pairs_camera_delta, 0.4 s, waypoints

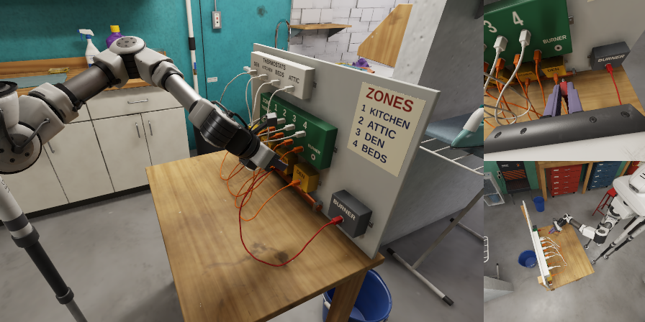R 102 9 703, 67 35 65, 48 46 -75, 13. Base. Camera 585, 0 -85 -52

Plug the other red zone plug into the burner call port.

position x=+58 y=-19 z=+29 rotation rx=-0.1 ry=+2.8 rz=+1.4 grip=-13 | base forward=+0 left=+0 turn_left=+0.0
